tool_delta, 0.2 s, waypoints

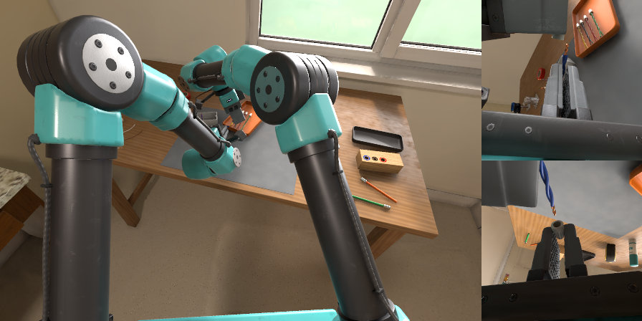R -8 518 640, 39 90 -17, -16 25 95, 10. L -64 546 606, 24 23 94, 28 91 -29, 4. Camera 696, 0 75 66, 100 0 0

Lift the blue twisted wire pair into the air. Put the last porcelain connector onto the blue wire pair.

R502500510500500500490 L500500499500500500496
